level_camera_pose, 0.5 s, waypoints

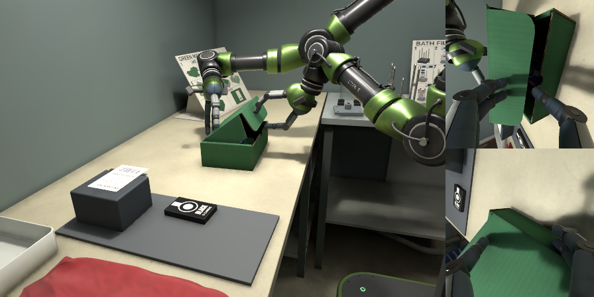R -41 300 940, -1 88 -48, -17 47 87, 105, tips 0 -61 146, 12 61 147, -12 61 146. L 108 267 908, -82 51 26, 48 86 -15, 40, tips 0 29 146, 12 -28 146, -12 -28 146. Base. Camera 393, -2 37 93, 100 4 0
R490575485499588452483547587105t500500500i500500500m500500500 L527567477418551526548586485040t500500500i500500500m500500500 B500500500

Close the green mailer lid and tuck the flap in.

R490577484499591458479541589106t500499500 L527575477425561524558579482038i500501500m500503500
